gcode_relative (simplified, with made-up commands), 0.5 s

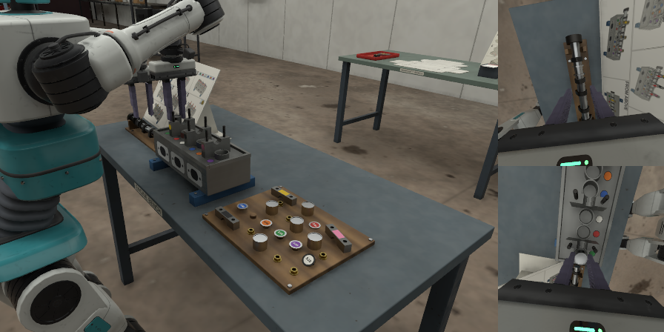R 451 68 150, 0 0 -100, -99 14 0, 30. L 494 345 85, 0 0 -100, 99 -15 0, 45. Base. Camera -178 -865 504, 65 63 -43, 70 -71 1

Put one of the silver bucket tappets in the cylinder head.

T1 G91 G1 X1.0 Y-1.5 Z-4.8 A0.0 B0.0 C0.0 S0.3
